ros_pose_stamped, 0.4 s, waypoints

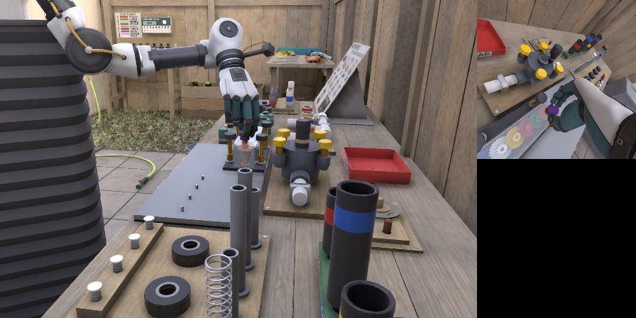R 464 -415 105, 0 0 -100, -8 -100 0, 20, tips 15 28 124, 24 63 125, 6 63 125, -10 43 56, -22 42 51. Base. Camera 127 -1180 326, 36 87 -33, 92 -39 0
pose: {position: {x: 0.4644, y: -0.4154, z: 0.1049}, orientation: {x: -0.999, y: 0.040, z: -0.001, w: 0.002}}
gripper: {position: 0.0204}
thumb: {thumb_x: 0.0149, thumb_y: 0.0275, thumb_z: 0.1240}
index: {index_x: 0.0237, index_y: 0.0626, index_z: 0.1253}
middle: {middle_x: 0.0057, middle_y: 0.0633, middle_z: 0.1249}
ring: {ring_x: -0.0097, ring_y: 0.0429, ring_z: 0.0558}
little: {little_x: -0.0219, little_y: 0.0421, little_z: 0.0507}
base: {forward: 0.0000, left: 0.0000, turn_left: 0.000}

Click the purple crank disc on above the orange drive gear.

pose: {position: {x: 0.4644, y: -0.4154, z: 0.1009}, orientation: {x: -0.999, y: 0.037, z: -0.001, w: 0.000}}
gripper: {position: 0.0046}
thumb: {thumb_x: 0.0179, thumb_y: 0.0585, thumb_z: 0.1115}
index: {index_x: 0.0212, index_y: 0.0466, index_z: 0.1188}
middle: {middle_x: 0.0052, middle_y: 0.0478, middle_z: 0.1174}
ring: {ring_x: -0.0108, ring_y: 0.0429, ring_z: 0.0568}
little: {little_x: -0.0209, little_y: 0.0404, little_z: 0.0522}
base: {forward: 0.0000, left: -0.0002, turn_left: -0.001}
